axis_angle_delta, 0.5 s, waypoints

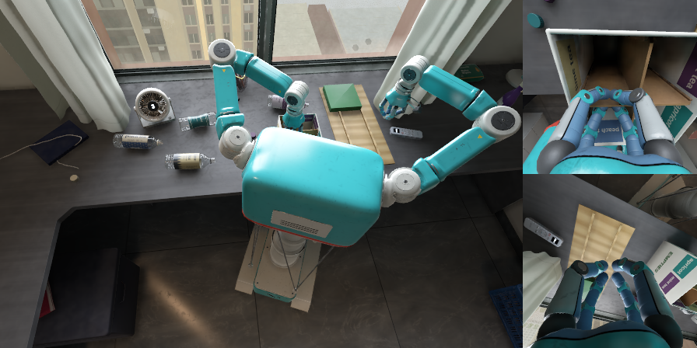R 399 -233 1076, 0 -1 -100, 0 100 -1, 13, tips 0 -13 123, 13 0 123, 0 13 123, -13 0 123. L 278 111 972, -1 -5 -100, 93 -37 1, 1, tips 0 8 121, 8 0 123, 0 -7 123, -8 0 122. Base. Camera -488 64 1930, 49 10 -87, 27 -96 4

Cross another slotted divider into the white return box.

right position: 0.1 -0.1 -0.1; gripper: 1.3; thumb: 0.0 0.1 0.0; index: -0.1 0.0 -0.1; middle: 0.0 0.0 0.0; ring: 0.0 0.0 -0.1
left position: 0.0 0.0 -0.1; gripper: 1.4; thumb: 0.0 0.8 0.1; index: 0.8 0.0 0.0; middle: 0.0 -0.9 0.0; ring: -0.8 0.0 0.1
base: 0.0 0.0 0.0
